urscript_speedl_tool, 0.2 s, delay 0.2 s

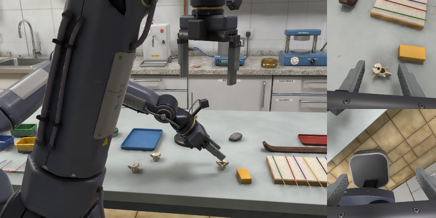R 87 142 640, 0 100 0, 74 0 -68, 110. L 162 445 886, 73 68 5, 7 0 -100, 53. Camera 506, -1 32 95, 100 3 0

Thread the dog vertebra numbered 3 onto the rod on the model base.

speedl(in_tool([0.000, 0.000, 0.000, 0.00, 0.00, 0.00]), a=5) # right
rq_move(0) # right
speedl(in_tool([-0.011, -0.004, -0.002, -0.36, -0.02, 0.29]), a=5) # left
rq_move(132) # left
